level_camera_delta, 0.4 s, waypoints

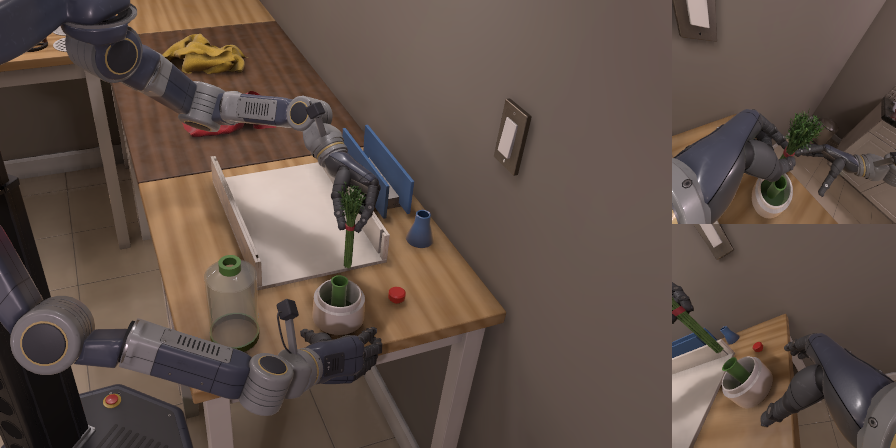R 40 874 831, -1 50 86, 100 0 1, 96, tips 15 -12 123, 21 106 124, 4 106 125, -13 107 122, -28 104 102. L 56 730 961, -14 58 -81, -98 0 17, 5, tips 15 -32 124, 16 -60 126, 7 -44 65, -10 -42 58, -22 -41 52. Base. Camera 939, 2 61 80, 100 -4 0

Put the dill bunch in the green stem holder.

R500500500 L489510484499517500495t502492498i501508498m500500500r501501501l501500500 B500500500
